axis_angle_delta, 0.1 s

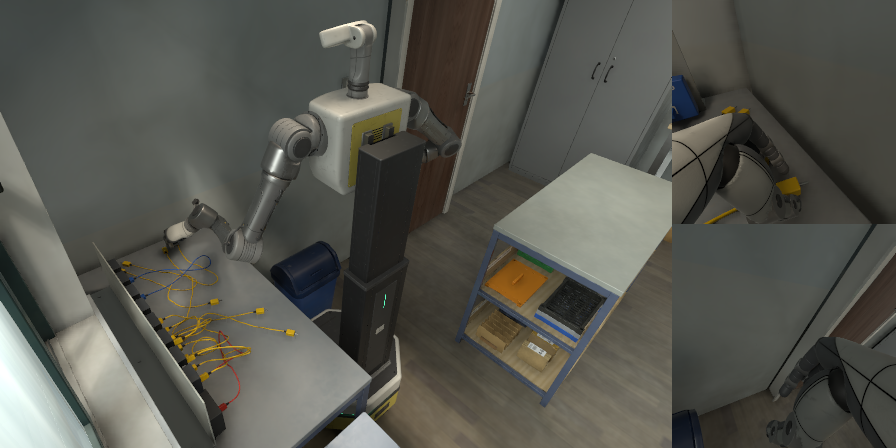R 330 -318 128, 13 11 -99, 65 -76 0, 18, tips 15 27 134, 17 75 135, 7 47 81, -11 44 71. L 577 475 22, 49 -10 -87, -21 -98 0, 15, tips 15 -29 135, 17 -73 136, 7 -47 80, -11 -43 72. Base. Camera -824 889 1146, 58 -55 -61, -66 -75 4

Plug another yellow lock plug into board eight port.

right position: 0.0 0.0 0.0; gripper: 1.8; thumb: 0.0 0.0 0.0; index: 0.0 0.0 0.0; middle: 0.0 0.0 0.0; ring: 0.0 0.0 0.0
left position: 0.2 -0.1 -0.6; rotation: 0.56 -0.78 0.30 0.2; gripper: 1.5; thumb: 0.1 0.0 0.0; index: 0.0 0.1 0.0; middle: 0.0 0.0 0.0; ring: 0.0 0.0 0.0
base: 0.0 0.0 0.0
